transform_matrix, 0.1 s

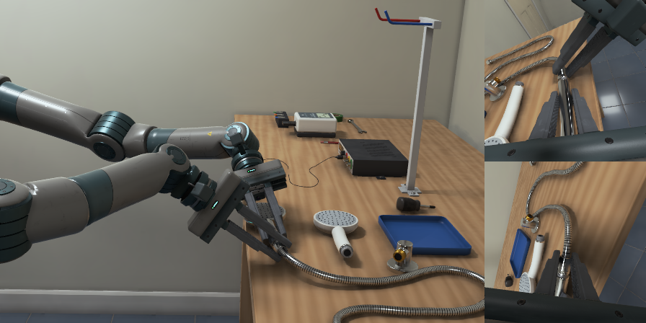R 767 -403 32, 81 -13 -58, -59 -10 -80, 21. L 773 -331 26, 13 -86 -50, -96 1 -27, 25. Camera 495 -1458 529, 18 94 -29, 98 -17 4
right matrix: -0.047 -0.590 0.806 0.767 -0.986 -0.102 -0.132 -0.403 0.160 -0.801 -0.577 0.032; gripper: 0.021
left matrix: -0.240 -0.962 0.131 0.773 -0.517 0.013 -0.856 -0.331 0.822 -0.273 -0.500 0.026; gripper: 0.025

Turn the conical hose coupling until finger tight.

right matrix: -0.041 -0.723 0.690 0.771 -0.986 -0.082 -0.145 -0.402 0.161 -0.686 -0.709 0.035; gripper: 0.000
left matrix: -0.245 -0.962 0.124 0.771 -0.519 0.022 -0.855 -0.332 0.819 -0.273 -0.504 0.025; gripper: 0.000
